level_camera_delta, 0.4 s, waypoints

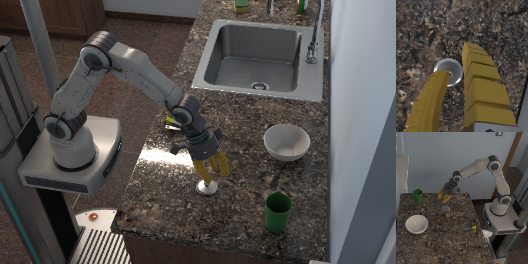R 28 1039 907, 33 94 -12, 15 -18 -97, 39. Camera 1132, -2 69 72, 100 2 0

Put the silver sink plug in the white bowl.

R464526528502497505499
